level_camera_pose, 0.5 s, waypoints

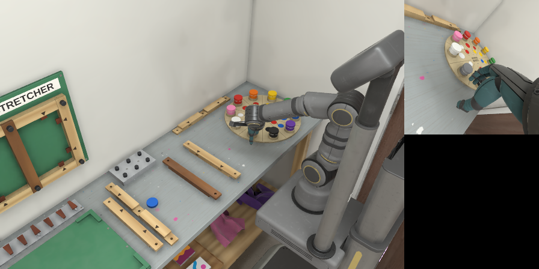R 191 942 1073, 0 100 1, 32 -1 95, 53, tips 13 7 104, 18 72 106, 4 72 105. Base. Camera 1019, -1 65 76, 100 1 0
R548735518500600501532499595053t500500500i500500500m500500500 B500500500

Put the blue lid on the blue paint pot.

R505736489500600500498500600053
